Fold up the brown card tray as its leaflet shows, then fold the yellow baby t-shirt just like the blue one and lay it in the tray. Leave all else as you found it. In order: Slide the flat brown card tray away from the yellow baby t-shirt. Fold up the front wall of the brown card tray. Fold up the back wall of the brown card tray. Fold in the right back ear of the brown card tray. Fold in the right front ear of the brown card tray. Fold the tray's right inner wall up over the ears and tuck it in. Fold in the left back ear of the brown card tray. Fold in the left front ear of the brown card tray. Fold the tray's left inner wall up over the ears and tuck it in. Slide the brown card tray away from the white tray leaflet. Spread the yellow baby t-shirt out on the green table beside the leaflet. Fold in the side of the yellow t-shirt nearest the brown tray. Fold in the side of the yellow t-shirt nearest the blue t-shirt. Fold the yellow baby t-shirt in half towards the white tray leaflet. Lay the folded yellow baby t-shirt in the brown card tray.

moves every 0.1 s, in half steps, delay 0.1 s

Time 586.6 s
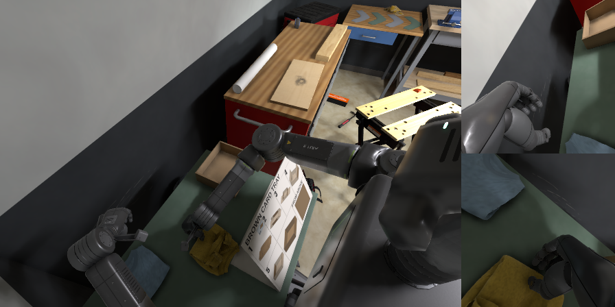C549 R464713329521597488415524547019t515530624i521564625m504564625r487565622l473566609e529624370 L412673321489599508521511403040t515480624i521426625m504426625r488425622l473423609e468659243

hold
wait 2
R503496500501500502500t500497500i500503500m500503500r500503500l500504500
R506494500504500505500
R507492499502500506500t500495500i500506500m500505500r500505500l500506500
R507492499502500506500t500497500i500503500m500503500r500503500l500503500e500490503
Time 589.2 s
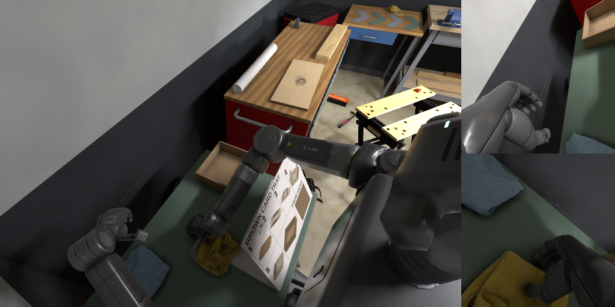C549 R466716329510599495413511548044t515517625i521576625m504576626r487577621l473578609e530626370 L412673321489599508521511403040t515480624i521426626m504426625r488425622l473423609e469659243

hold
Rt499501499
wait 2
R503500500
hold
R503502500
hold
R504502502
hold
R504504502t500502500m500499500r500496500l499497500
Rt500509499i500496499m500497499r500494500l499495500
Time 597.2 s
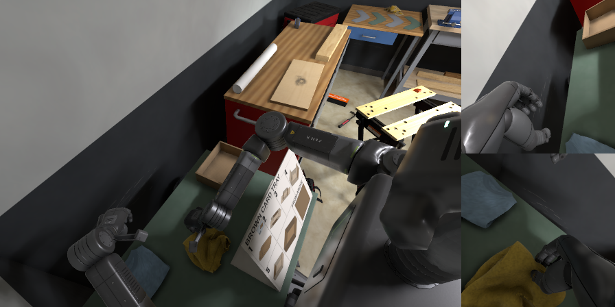C549 R467697328509599495413510548004t516542622i520562625m504560625r488555622l473558609e531614375 L412673321489599508521511403040t515480624i521426626m504426625r488425622l473423609e469659243

R501452502501500502500e500472506
R501454502503500503500e500468506
R503456503e502472506
R501460504500500503500e504476507
R500462506
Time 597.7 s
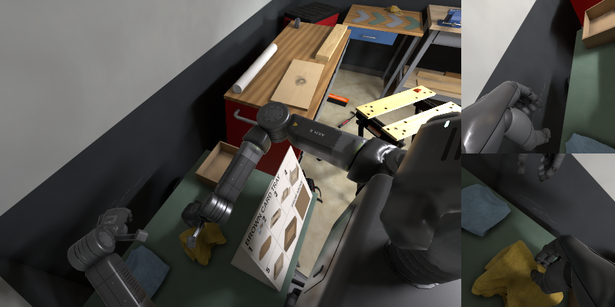C549 R467685328507600497413508548004t516542622i520562625m504560625r488555622l473558609e532607377 L412673321489599508521511403040t515480624i521426626m504426625r488425622l473423609e469659243

R501466504501500502500
R500462503
R500462503501500502500
R500462506500500503500
R501464507
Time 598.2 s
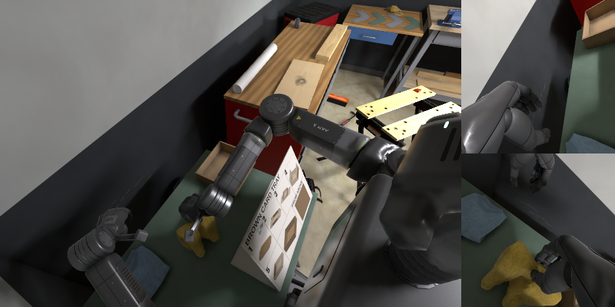C549 R466676329506600497413506548004t516542622i520562625m504560625r488555622l473558609e533602379 L412673321489599508521511403040t515480624i521426626m504426625r488425622l473423609e468659243

R498470515503500503500
R494474524503500503500
R494478529501500504500e513480512
R494478529501498504500e515482514
R494478529
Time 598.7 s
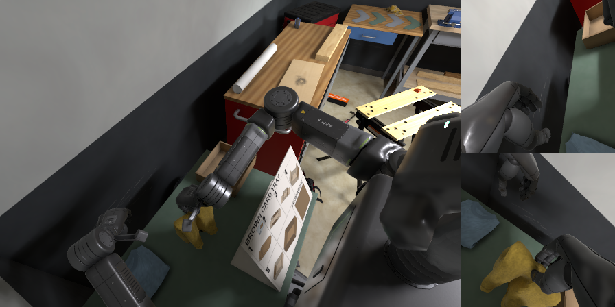C549 R464669335503600499412503548004t516542622i520562625m504560625r488555622l473558609e536597382 L412673321489599508521511403040t515480624i521426625m504426625r488425622l473423609e469659243

R494478529503500503500
R494478529503500503500
R494478527501498504500
R497484518
hold
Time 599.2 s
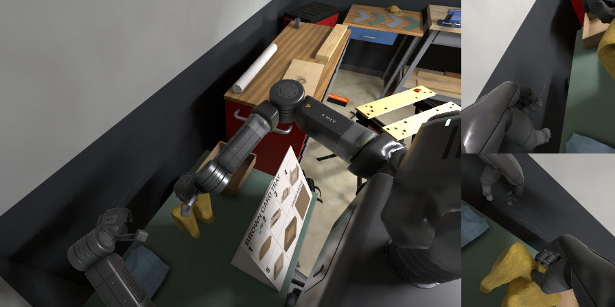C549 R462664342500600500412500547004t516542622i520562625m504560625r488555622l473558609e540595385 L412673321489599508521510403040t515480624i521426626m504426625r488425622l473423609e469659243

hold
hold
hold
hold
R503498497
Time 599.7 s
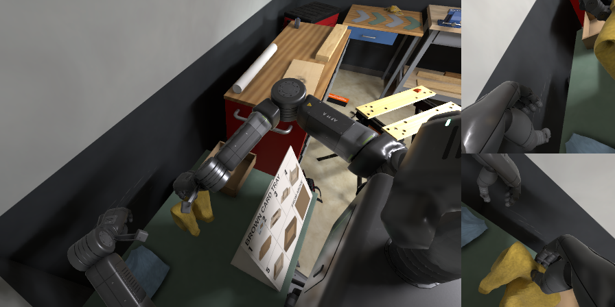C549 R462663343500600500412500547004t516542622i520562625m504560625r488555622l473558609e540595385 L412673321489599508521510403040t515480624i521426625m504426625r488425622l473423609e469659243

hold
hold
hold
hold
hold
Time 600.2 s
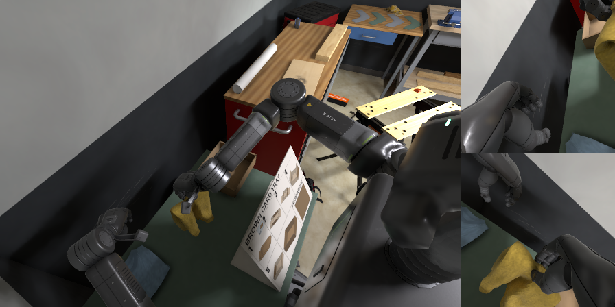C549 R462663342500600500412500547004t516542622i520562625m504560625r488555622l473558609e539595385 L412673321489599508521510403040t515480624i521426626m504426625r488425622l473423609e469659243

hold
hold
hold
hold
hold
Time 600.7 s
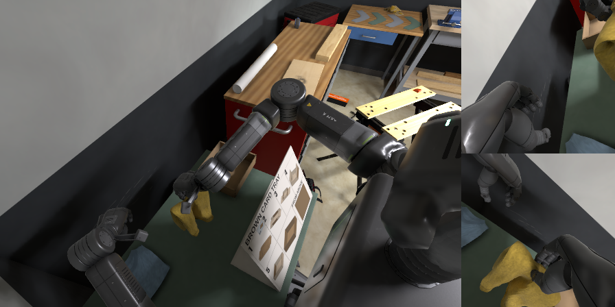C549 R462663342500600500412500547004t516542622i520562625m504560625r488555622l473558609e539595385 L412673321489599508521510403040t515480624i521426626m504426625r488425622l473423609e469659243

hold
hold
hold
hold
hold
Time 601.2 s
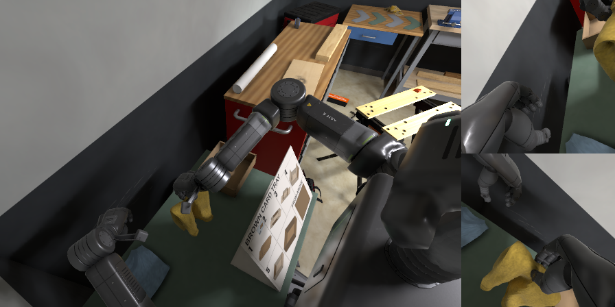C549 R462663342500600500412500547004t516542622i520562625m504560625r488555622l473558609e539595385 L412673321489599508521510403040t515480624i521426625m504426625r488425622l473423609e469659243

hold
hold
hold
hold
hold
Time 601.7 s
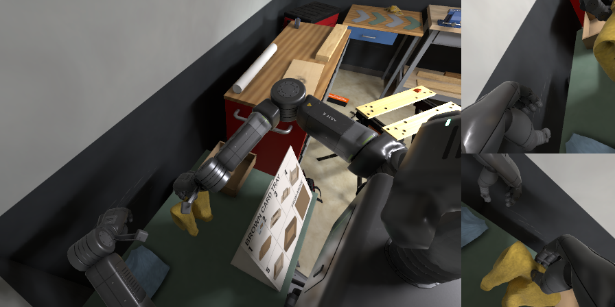C549 R462663342500600500412500547004t516542622i520562625m504560625r488555622l473558609e539595385 L412673321489599508521510403040t515480624i521426626m504426625r488425622l473423609e469659243

hold
hold
hold
hold
hold
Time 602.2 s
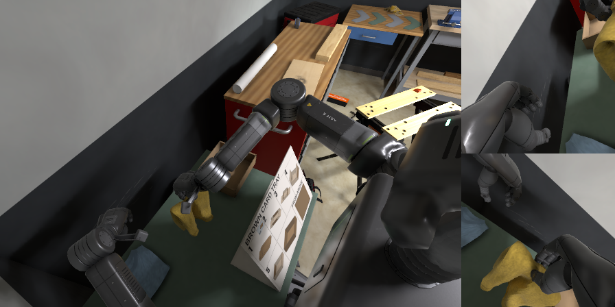C549 R462663342500600500412500547004t516542622i520562625m504560625r488555622l473558609e539595385 L412673321489599508521510403040t515480624i521426626m504426625r488425622l473423609e469659243

hold
hold
R500494521501498502500
R497492542503496503500
R497490554504496505500
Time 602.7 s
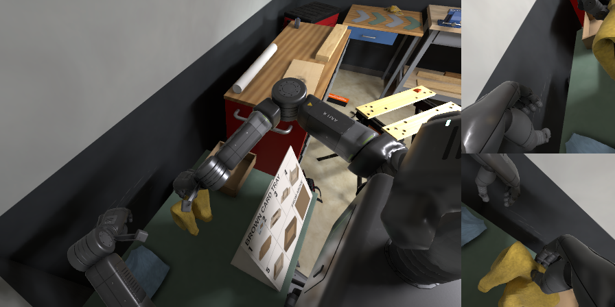C549 R461663347499600501411499546004t516542622i520562625m504560625r488555622l473558609e542595386 L412673321489599508521511403040t515480624i521426625m504426625r488425622l473423609e469659243

R495492552501496504500
R495492549501496504500e526492517
R495492549502496506500
R495490549504494505500
R495488549503496503500l500499500
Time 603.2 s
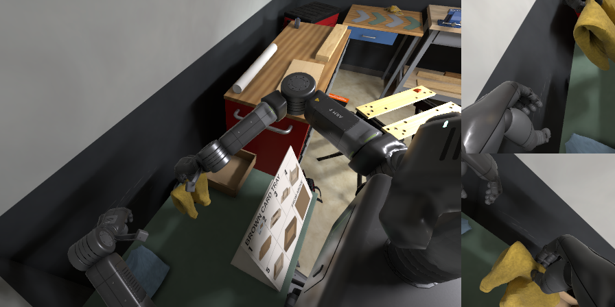C549 R459661360495600503409494541004t516542622i520562626m504560625r488555622l473558609e549594391 L412673321489599508521510403040t515480624i521426626m504426625r488425622l473423609e468659243

R497490551501496504500
R495490549502496506500
R494492551504496505500
R494492548504494505500
R495492549502494506500
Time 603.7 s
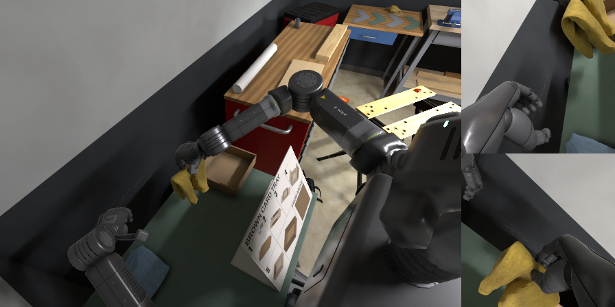C549 R457659374491599505408490537004t516543622i520562626m504560625r488555622l473557609e554594395 L412673321489599508521510403040t515480624i521426626m504426625r488425622l473423609e468659243

R495490549501496504500e518494508
R497494551503496503500
R495496552504496505500
R497500554504496505500
R498500552502496506500
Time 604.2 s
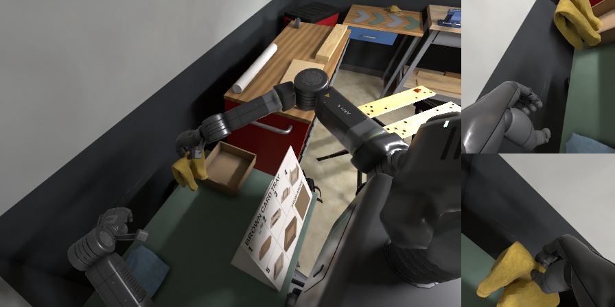C549 R455658388487599507407486533003t516543622i520562626m504560625r488555622l473557609e559595397 L412673321489599508521510403040t515480624i521426626m504426625r488425622l473423609e469659243

R498500552502496506500
R498498555504496505500
R497498554503494503500
R497500554503494503500
R497500554504496505500e497502500
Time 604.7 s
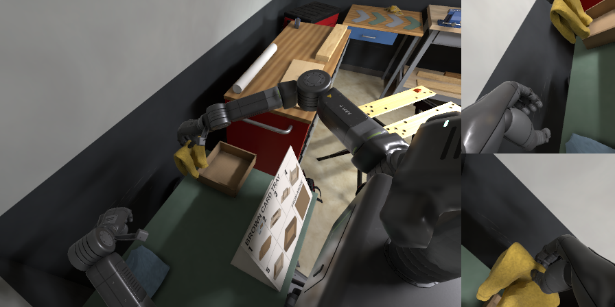C549 R454659403484598509406482528003t517543622i520562626m504560625r488555622l473557609e561597398 L412673321489599508521510403040t515480624i521426625m504426625r488425622l473423609e469659243

R497498554504496505500
R497496551504496505500
R498500552504496505500
R497500554504496505500
R497500551504496505500
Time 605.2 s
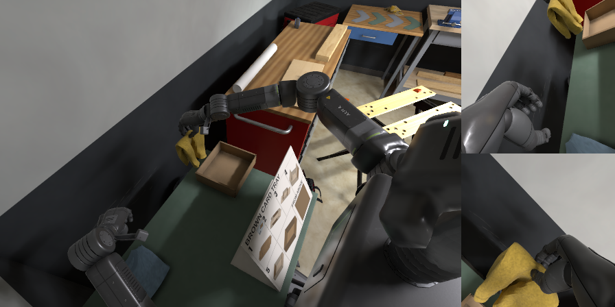C549 R452659418480597511406478524003t517543622i520562626m504560625r488555622l473557609e561599398 L412673322489599508521510403040t515480624i521426625m504426625r488425622l473423609e469659243

R499512541503496503500
R501522531
R504528526501498502500
R503526524
R503528524
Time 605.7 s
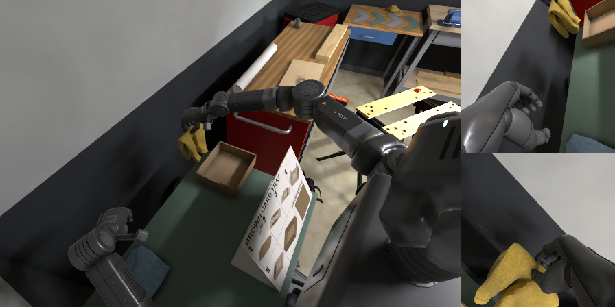C549 R452665427478597512405476522003t517543622i520562626m504560625r488555622l473557609e559606397 L412673322489599508521510403040t515480624i521426626m504426625r488425622l473423609e469659243

R504528523501498502500
R502516514
hold
hold
hold
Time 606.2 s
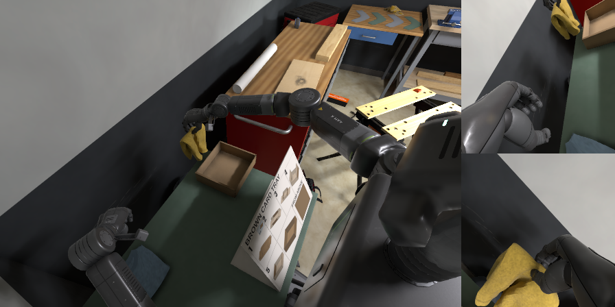C549 R452670431477597512405475521003t517543622i520562626m504560625r488555622l473557609e558610396 L412673322489599508521510403040t515480624i521426626m504426625r488425622l473423609e469659243

R503496497
hold
R502494496
hold
hold
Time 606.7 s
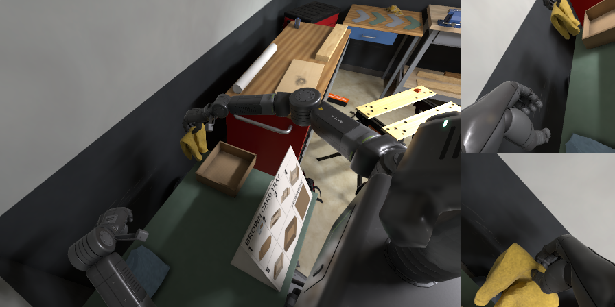C549 R452669431477597512405475521003t517543622i520562626m504560625r488555622l473557609e558610396 L412673322489599508521510403040t515480624i521426626m504426625r488425622l473423609e469659243

hold
hold
hold
hold
hold
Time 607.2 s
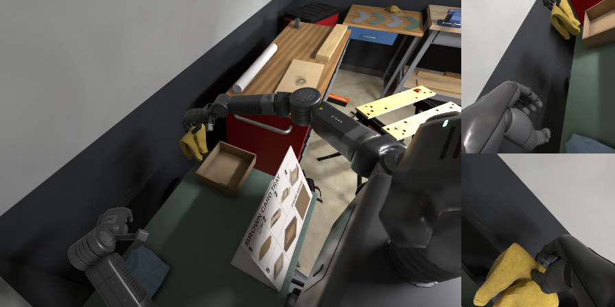C549 R452669431477597512405475521003t517543622i520562626m504560625r488555622l473557609e558610396 L412673322489599508521510403040t515480624i521426625m504426625r488425622l473423609e469659243

hold
hold
hold
hold
hold
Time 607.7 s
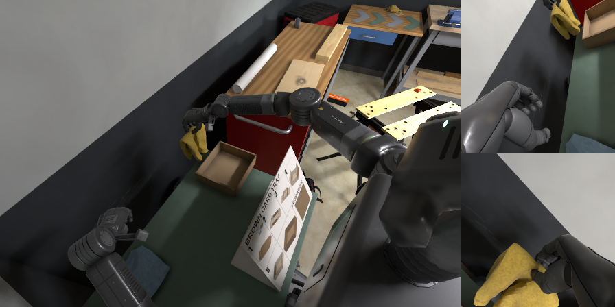C549 R452669431477597512405475521003t517543622i520562626m504560625r488555622l473557609e558610396 L412673322489599508521510403040t515480624i521426626m504426625r488425622l473423609e469659243

hold
hold
hold
hold
hold
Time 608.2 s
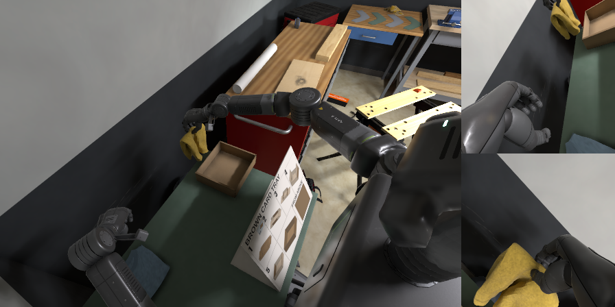C549 R452669431477597512405475521003t517543622i520562626m504560625r488555622l473557609e558610396 L412673322489599508521510403040t515480624i521426626m504426625r488425622l473423609e469659243

hold
hold
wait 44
R502506499
R502516499
R500522500
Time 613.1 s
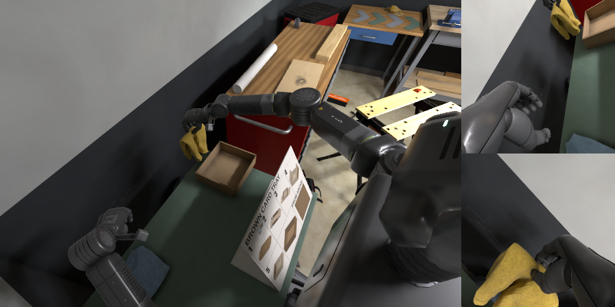C549 R452670431477597512405475521003t517543622i520562626m504560625r488555622l473557609e557611396 L412673322489599508521510403040t515480624i521426625m504426625r488425622l473423609e469659243

R501522502
R501520502
R503520497
R513512494e505500503
R526504487e520484514
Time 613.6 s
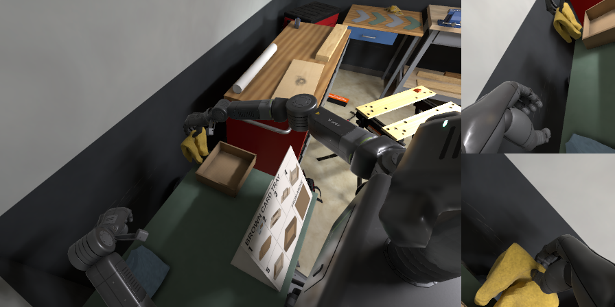C549 R452677431477597512405475521003t517543622i520562626m504560625r488555622l473557609e557615395 L412673322489599508521510403040t515480624i521426626m504426625r488425622l473423609e469659243

R534500484
R535502482
R531502484
R526502485
R526504485
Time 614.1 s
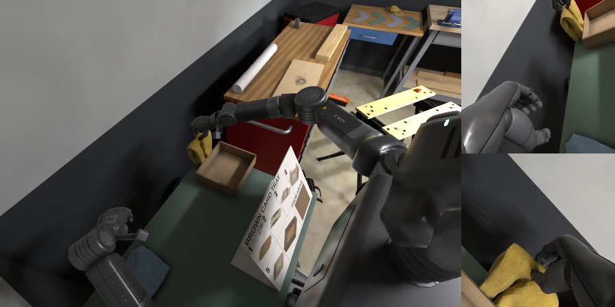C549 R460678428477597512405475521003t517543622i520562626m504560625r488555622l473557609e565610399 L412673322489599508521510403040t515480624i521426626m504426625r488425622l473423609e469659243

R526504485
R525502483
R525504483e521490506
R525506483
R525508483499500498500
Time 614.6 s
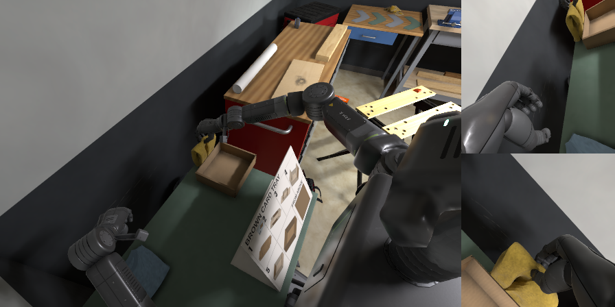C549 R466680425477597513405475521003t517543622i520562626m504560625r488555622l473557609e571608401 L412673322489599508521510403040t515480624i521426626m504426625r488425622l473423609e469659243

R526510485
R526510485499500498500
R525510483
R524510484499500498500
R515506490
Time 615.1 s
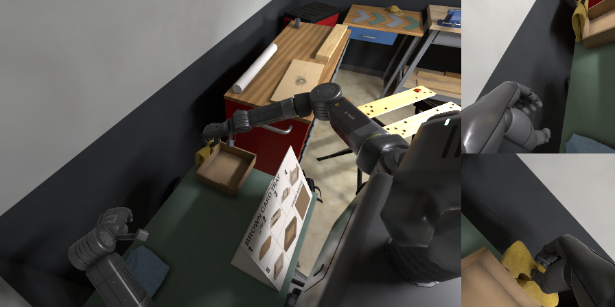C549 R473683421478597512405476521003t517543622i520562626m504560625r488555622l473557609e578611402 L412673322489599508521510403040t515480624i521426626m504426625r488425622l473423609e469659243

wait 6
R500498497
hold
hold
hold
hold
hold
R510504494
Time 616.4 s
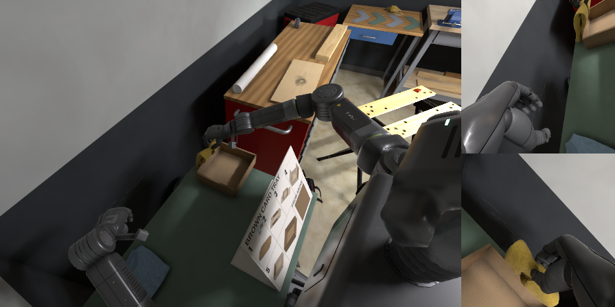C549 R474684420479597511405477521003t517543622i520562626m504560625r488555622l473557609e578611402 L412673322489599508521510403040t515480624i521426626m504426625r488425622l473423609e469659243

R519512488500500497500
R522516486499500496500
R523516487497500497500
R523516487497500497500
R521516487498500494500
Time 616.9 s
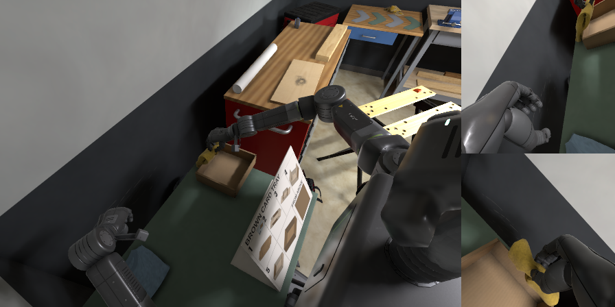C549 R478688418481598510405479521003t517543622i520562626m504560625r488555622l473557609e582613403 L412673322489599508521510403040t515480624i521426626m504426625r488425622l473423609e469659243

R521516487498500494500
R521516487498500494500
R521516487496500493500i500482494
R521514487496500493500
R521514487496500493500
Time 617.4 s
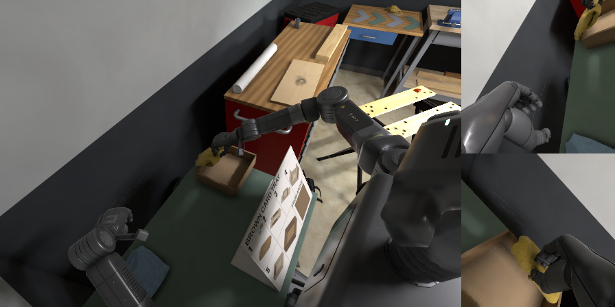C549 R484693415487599507404485522003t517543622i520562626m504560624r488555622l473557609e584613403 L412673322489599508521510403040t515480624i521426626m504426625r488425622l473423609e469659243

R521514487496500493500r500499500
R512508492
hold
hold
hold
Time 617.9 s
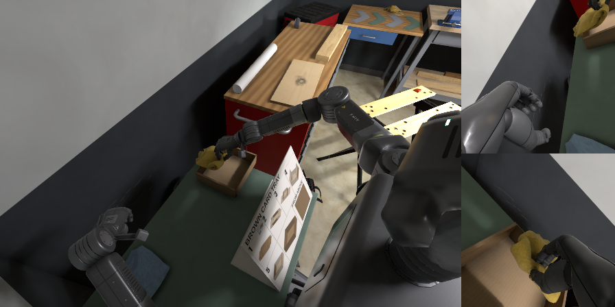C549 R487696414490599505403489522003t517543622i521562626m504560624r488554622l473557609e585614403 L412673322489599508521510403040t515480624i521426625m504426625r488425622l473423609e469659243

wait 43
R509502492499500496500
R518504487495500491500e491486502
R521506487494500490500
R521506487494500490500
R519508486495500488500
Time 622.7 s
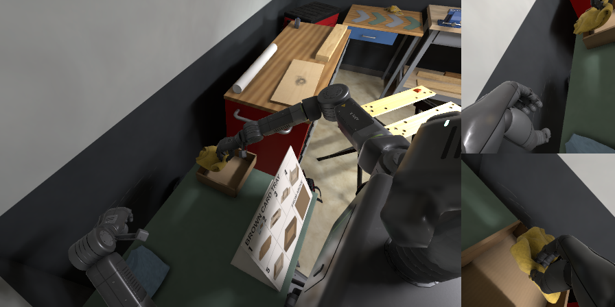C549 R490697412496600502403496523003t517542622i521562626m504560624r488554622l473557609e584611403 L412673322489599508521510403040t515480624i521426626m504426625r488425622l473423609e469659243

R519506488496498490500
R519506488495498491500
R519506488495500491500
R518506487495500491500
R519504488496500493500t501521490
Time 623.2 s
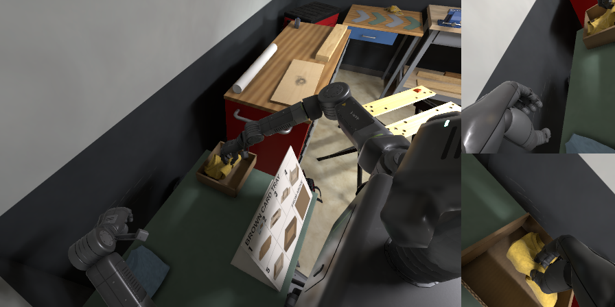C549 R495700409505600497403505522003t517542622i521562626m504560624r488554622l473557609e584610403 L412673322489599508521510403040t515480624i521426626m504426625r488425622l473423609e468659243

R518504490496500493500
R518506490496500493500
R511502491498500494500
hold
R500498497
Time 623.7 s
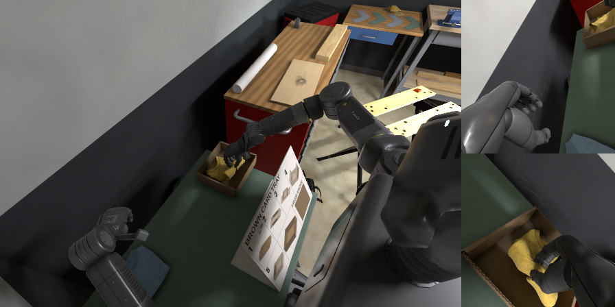C549 R499701407511599494403512522003t517542622i521562626m504559624r488554622l473557609e585610403 L412673322489599508521510403040t515480624i521426626m504426625r488425622l473423609e468659243

hold
hold
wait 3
R505502496500496500500
R509506495499492498500
R513508497499492498500
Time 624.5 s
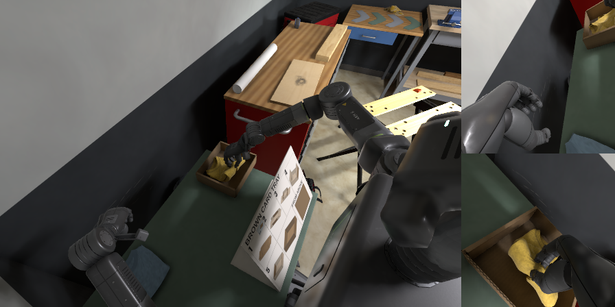C549 R500702406511599494403512520003t517542622i521562626m504559624r488554622l473557609e585610403 L412673322489599508521510403040t515480624i521426626m504426625r488425622l473423609e468659243

R510508496499492498500
R510508496497490500500
R509508495498490501500
R509510495499492498500
R508514493497492497500e493504498
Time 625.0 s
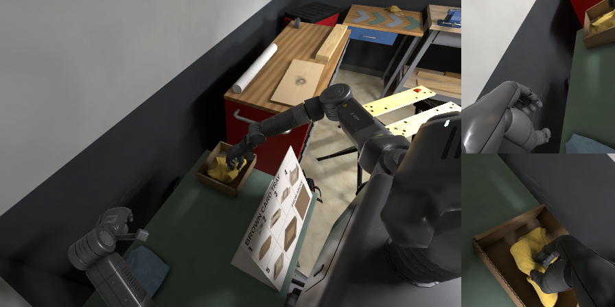C549 R502705406512599494402513512003t517542622i521562626m504559624r488554622l473557609e586612403 L412673322489599508521510403040t515480624i521426625m504426625r488425622l473423609e468659243

R506514495497492497500
R507514496499492498500
R507514496499492498500
R507514496499494498500
R505508496499496498500
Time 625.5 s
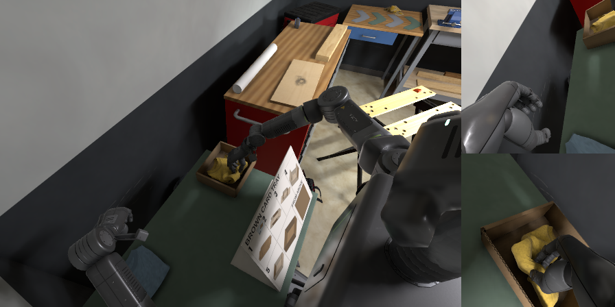C549 R504709405515599492401515504003t518542622i521562626m504559624r488554622l473557609e585615403 L412673322489599508521510403040t515480624i521426626m504426625r488425622l473423609e469659243

hold
hold
hold
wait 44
R502502499
R502508499499500498500
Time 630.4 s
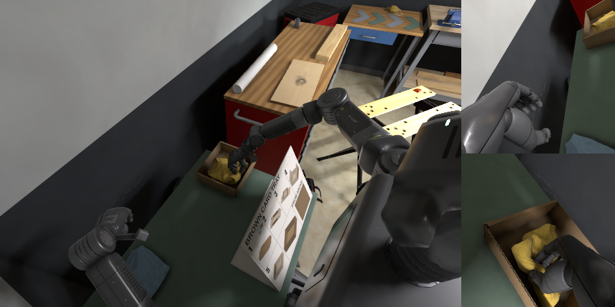C549 R505710405515598492401516503003t518542622i521562626m504559624r488554622l473557609e585615402 L412673322489599508521510403040t515480624i521426626m504426625r488425622l473423609e469659243

R502510496497498497500
R502508496
hold
R502502499
hold
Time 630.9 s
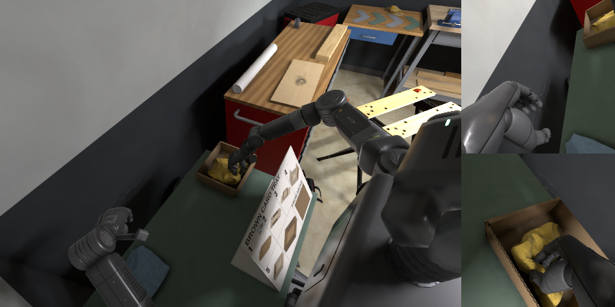C549 R505712405517598491401517502003t518542622i521562626m504559624r488554622l473557609e584617402 L412673322489599508521510403040t515480624i521426626m504426625r488425622l473423609e469659243

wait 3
Rt500519491i500484494
Rt500517493i500485495m500496499
Rt499511496i500488497m500497500r500502500l500501500
Rt498500500i499495499m500500501r500505500l500505500
R500498497502502499500t497489501i500503499m500506501r500509500l500507500
Rt497492501i500499499m500502500r500505500l500505500
Rt498487501i500506500m500508501r500509500l500508500
